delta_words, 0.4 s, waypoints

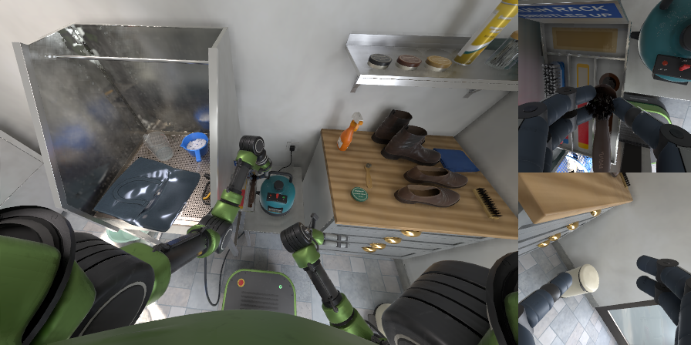R 303 702 173, 94 34 0, 31 -86 -40, 66, tips 0 -42 145, 12 41 146, -12 40 146. L -21 719 477, -27 96 8, 95 28 -13, 15, tips 0 15 145, 12 -17 146, -12 -17 147. Base. Head 5 55. Camera 1655, 0 82 57, 100 0 0

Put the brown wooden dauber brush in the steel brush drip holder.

R right 0 tipaway 0 open 1t500501500i500500500m500501500 L left 5 down 17 away 2 tipnear 1 cw 1 close 14t500486494i500511496m500515494 B500500500 E500500
